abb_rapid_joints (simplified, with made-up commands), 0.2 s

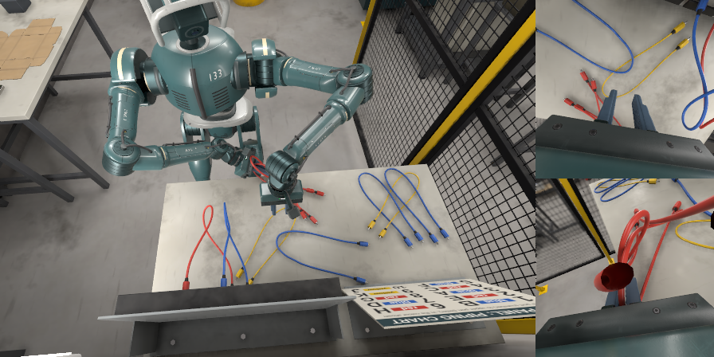R joints 91 -2 -123 115 6 -37 94, 275 198 28, 16 80 -58, 98 -20 0, 5. L joints 117 46 -115 100 103 -78 51, 490 226 160, 10 -1 -99, 2 -100 1, 28. Torso joints 382. Base. Camera 794 184 887, -49 1 -87, 7 100 -2
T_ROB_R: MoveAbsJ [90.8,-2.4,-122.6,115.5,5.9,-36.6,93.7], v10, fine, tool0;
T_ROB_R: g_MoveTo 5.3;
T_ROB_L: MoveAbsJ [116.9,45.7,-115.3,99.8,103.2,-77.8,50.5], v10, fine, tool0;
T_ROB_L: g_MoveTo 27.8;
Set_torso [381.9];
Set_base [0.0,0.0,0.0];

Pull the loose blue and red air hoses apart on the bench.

T_ROB_R: MoveAbsJ [90.8,-2.5,-122.6,115.4,5.9,-36.7,93.7], v10, fine, tool0;
T_ROB_R: g_MoveTo 0.1;
T_ROB_L: MoveAbsJ [125.1,51.9,-115.9,111.3,104.7,-81.7,59.9], v300, fine, tool0;
